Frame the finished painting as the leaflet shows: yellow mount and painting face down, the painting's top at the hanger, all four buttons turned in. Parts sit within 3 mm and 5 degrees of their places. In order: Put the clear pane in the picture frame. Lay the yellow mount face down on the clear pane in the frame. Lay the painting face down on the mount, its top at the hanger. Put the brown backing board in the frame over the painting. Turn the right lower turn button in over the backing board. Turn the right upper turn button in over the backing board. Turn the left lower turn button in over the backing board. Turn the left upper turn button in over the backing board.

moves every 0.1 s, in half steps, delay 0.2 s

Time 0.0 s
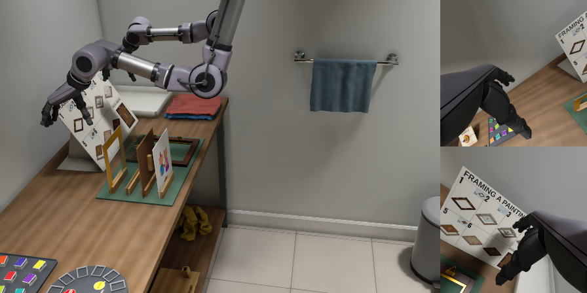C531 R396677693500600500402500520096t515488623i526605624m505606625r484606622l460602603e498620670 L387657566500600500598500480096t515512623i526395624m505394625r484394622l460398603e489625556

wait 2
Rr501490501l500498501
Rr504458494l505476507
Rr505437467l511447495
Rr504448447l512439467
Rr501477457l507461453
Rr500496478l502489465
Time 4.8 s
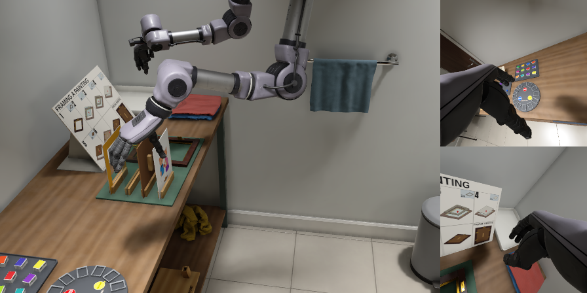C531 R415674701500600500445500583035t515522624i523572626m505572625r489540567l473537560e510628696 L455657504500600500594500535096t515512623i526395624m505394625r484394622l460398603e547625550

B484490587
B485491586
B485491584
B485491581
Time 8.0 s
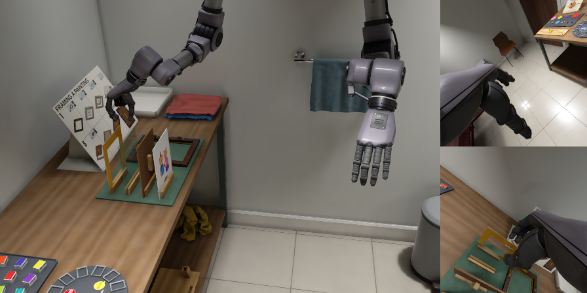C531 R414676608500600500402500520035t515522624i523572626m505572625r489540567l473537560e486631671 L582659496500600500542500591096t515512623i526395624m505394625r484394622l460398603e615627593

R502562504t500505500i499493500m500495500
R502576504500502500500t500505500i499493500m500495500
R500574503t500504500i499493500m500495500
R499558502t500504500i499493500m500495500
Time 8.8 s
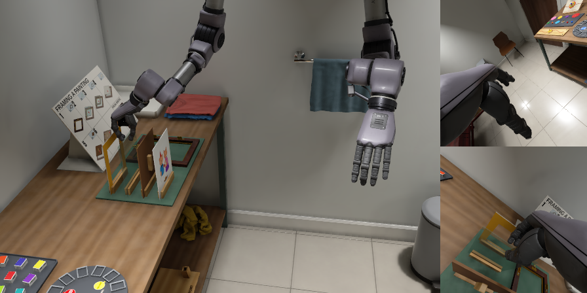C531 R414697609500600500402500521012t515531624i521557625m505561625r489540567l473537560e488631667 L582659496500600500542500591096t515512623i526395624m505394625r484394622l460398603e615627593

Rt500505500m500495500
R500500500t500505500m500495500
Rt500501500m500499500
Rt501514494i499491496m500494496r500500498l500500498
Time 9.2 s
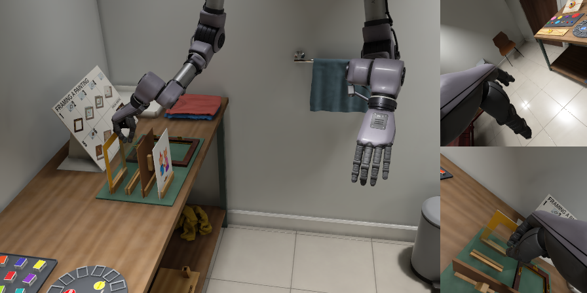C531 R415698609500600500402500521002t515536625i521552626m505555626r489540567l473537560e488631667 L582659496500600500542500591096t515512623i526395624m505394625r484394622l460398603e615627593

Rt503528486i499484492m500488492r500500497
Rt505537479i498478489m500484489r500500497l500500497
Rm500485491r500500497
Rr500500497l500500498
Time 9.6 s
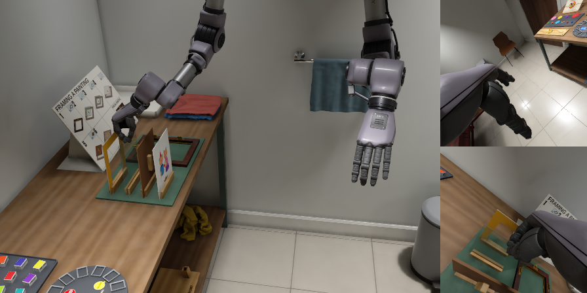C531 R415698609500600500402500521000t515540623i521551625m505551623r489540564l473537558e488631667 L582659496500600500542500591096t515512623i526395624m505394625r484394622l460398603e615627593

Rt506534481i498478489r500500497l500500498
R500492500r500500497l500500498
R500482500
R499466502r500501497l500501498
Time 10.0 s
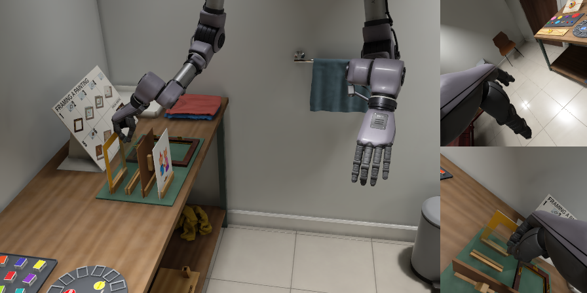C531 R415697609500600500402500521000t515540623i521551625m505551624r489540560l473538555e488631668 L582659496500600500542500591096t515512623i526395624m505394625r484394622l460398603e615627593

R501458508
R504460527
R511470550i498478488r500501498l500501498
R515484577
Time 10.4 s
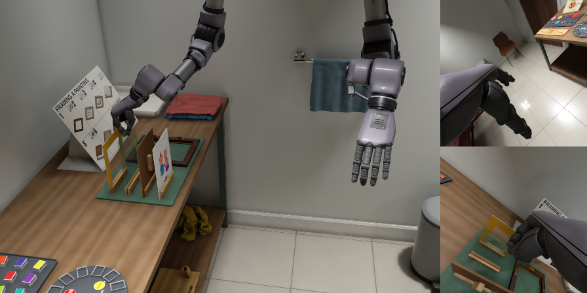C531 R415689611500600500402500521000t514540623i521551625m505551623r488541558l473538553e488631672 L582659496500600500542500591096t515512623i526395624m505394625r484394622l460398603e615627593

R520494593
R521498604
R524498604t507535481m500486492r500501500l500501499
R526498598500496497500
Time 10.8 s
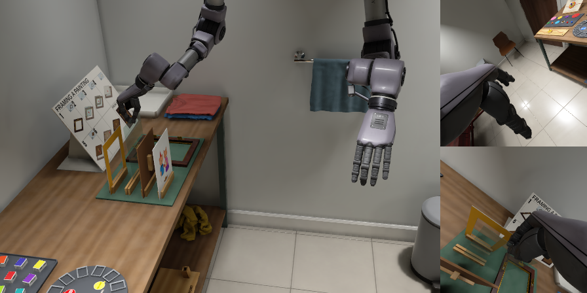C531 R419687629500600500402500521000t514540623i521550625m505551624r488542556l472539552e489628692 L582659496500600500542500591096t515512623i526395624m505394625r484394622l460398603e615627593

R535500590499490494500
R548502577499480492500
R561504567497472487500
R566504555496468486500
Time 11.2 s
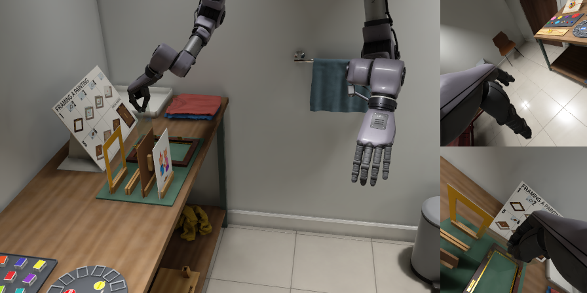C531 R426687648503600500401503513000t514540623i521551625m505551624r488543556l472540551e490619715 L582659496500600500542500591096t515512623i526395624m505394625r484394622l460398603e615627593

R564502549496468486500
R551502536496476489500t508534481i498477488
R532502524498484493500
R516500513
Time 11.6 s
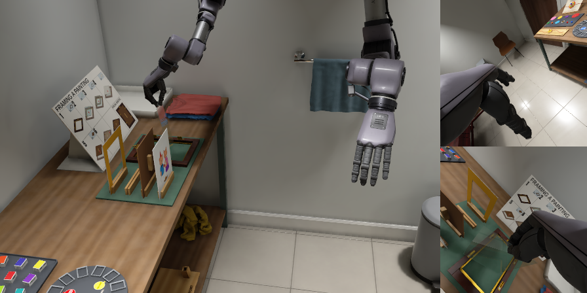C531 R440688658512599498401512492000t514540623i521551625m505551624r488543556l472540551e492607730 L582659496500600500542500591096t515512623i526395624m505394625r484394622l460398603e615627593

R505500504
R500500500498500499500
hold
hold
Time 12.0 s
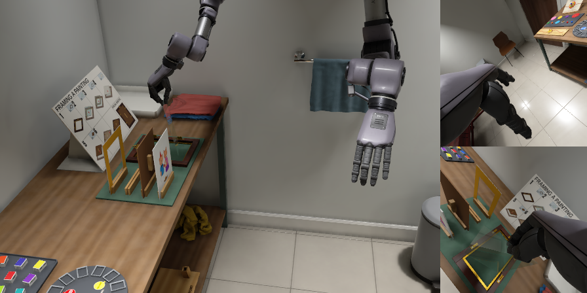C531 R442688660513599498402513488000t515540623i521551625m505551624r488543556l472540551e493605732 L582659496500600500542500591096t515512623i526395624m505394625r484394622l460398603e615627593

R500500497504500498500
R501504496508502499500
R502510494511502499500
R504520495511502499500
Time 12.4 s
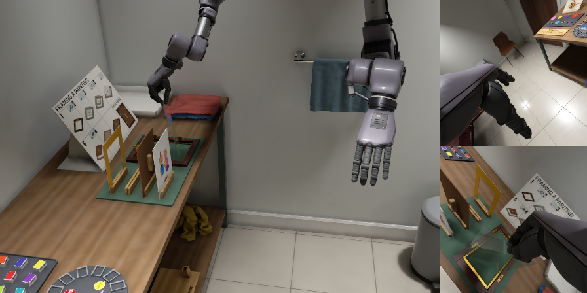C531 R442688660514599501402514489000t515540623i521551625m505551624r488543556l472540551e493606731 L582659496500600500542500591096t515512623i526395624m505394625r484394622l460398603e615627593

R503526497507502498500
R503528500503502500500
R504522501502506501500
R509514502500510500500
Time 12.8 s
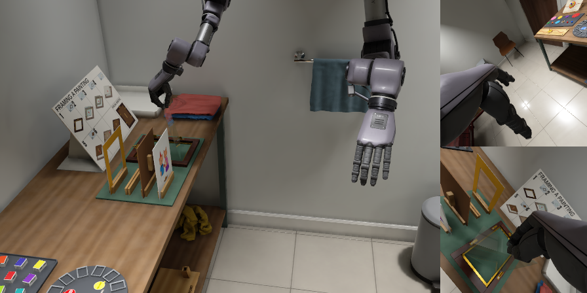C531 R442693659515599506402516492000t515540623i521551625m505551624r488543556l472540551e497611726 L582659496500600500542500591096t515512623i526395624m505394625r484394622l460398603e615627593

R513508503500518500500
R516504505500522500500
R522502505500526500500
R525500504500526500500
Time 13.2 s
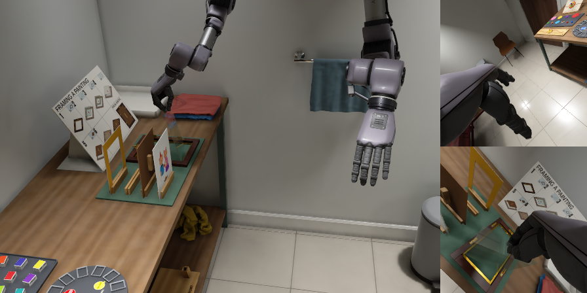C531 R445696660516599504401515503000t515540623i521551625m505551624r488543556l472540551e501614723 L582659496500600500542500591096t515512623i526395624m505394625r484394622l460398603e615627593

R523500503500522500500
R520500501500516500500
R514502501500510500500t509534481i498476487m500487493
R510502500
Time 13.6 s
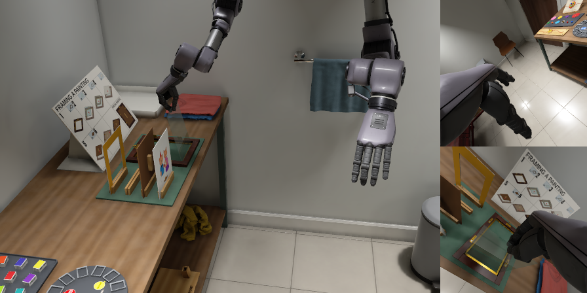C531 R450696660516599502403515518000t515540623i521551625m505551624r488543556l472540551e507616721 L582659496500600500542500591096t515512623i526395624m505394625r484394622l460398603e615627593

hold
hold
hold
R497502500t504519492i499487494m500493496
R494504501t499500500i500499500m500499500
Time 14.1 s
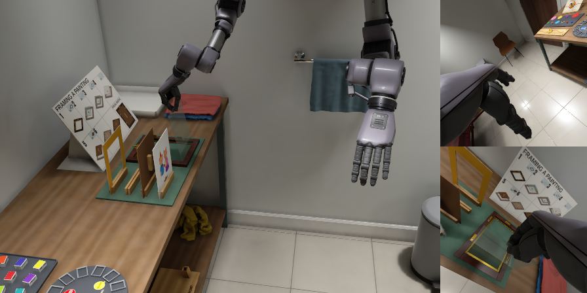C531 R451696661516599501403515520000t515540623i521551625m505551624r488543556l472540551e509616720 L582659496500600500542500591096t515512623i526395624m505394625r484394622l460398603e615627593

R493504499t500499500i500501500m500501500
R494506501
R490510502500502497500t501500500i500501500m500501500
R483512505498502496500i500501500m500501500
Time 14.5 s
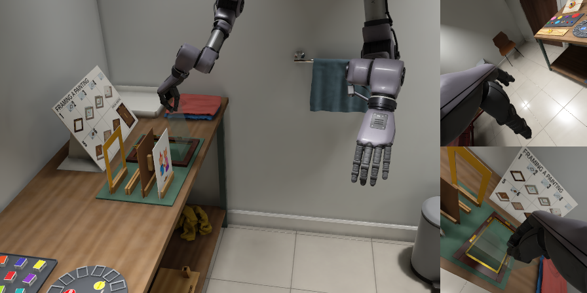C531 R449696661516599501403515520000t514537624i521552626m505552624r488543556l472540551e507616721 L582659496500600500542500591096t515512623i526395624m505394625r484394622l460398603e615627593

R467518509498502493500t501496500i501506500m500505500
R452526512496500492500t501491499i501511499m500511500r500498504l500499504
R440534514495500491500t500488500i501513500m500513501r500497506l501497505
R439540515493502489500t499488501i501513500m500512501r500497507l501498506
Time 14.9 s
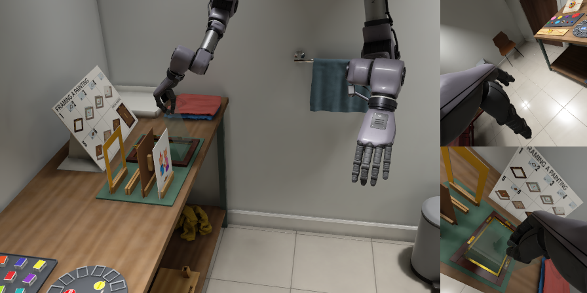C531 R443700662520598499404520521008t516534624i521557625m505558624r488542557l472540551e498615721 L582659496500600500542500591096t515512623i526395624m505394625r484394622l460398603e615627593

R439548515496502489500t499489501i501511500m500511501r500499506l500499505
R440556514496502489500t500489500i501511500m500511500
R444566512495500491500t500493500l500500502
R449570513496500492500r500500501
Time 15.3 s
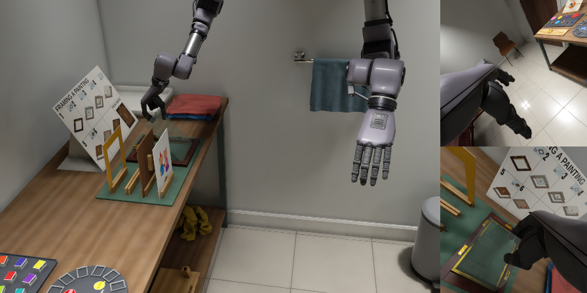C531 R431711665529596496406529521038t515520624i523573625m505573625r489540565l473538558e485615718 L582659496500600500542500591096t515512623i526395624m505394625r484394622l460398603e615627593

R457570512498502493500t500499500
R462570508498502496500
R474564507
R481554505
